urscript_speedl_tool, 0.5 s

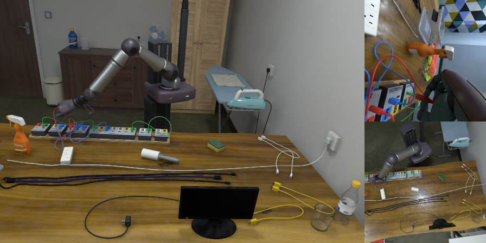R -664 731 1492, -57 65 51, -65 2 -76, 1, tips 18 34 106, 19 56 108, 7 45 63, -11 43 56, -22 42 51. Base. Camera 1647, 3 43 90, 100 -7 0

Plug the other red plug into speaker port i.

speedl(in_tool([-0.001, 0.001, 0.004, 0.00, 0.01, 0.00]), a=5)
rq_move(255)
set_thumb([0.000, 0.000, 0.000])
set_index([0.000, 0.000, 0.000])
set_middle([0.000, 0.000, 0.000])
set_ring([0.000, 0.000, 0.000])
set_little([0.000, 0.000, 0.000])
set_base([-0.166, -0.193, 0.004])
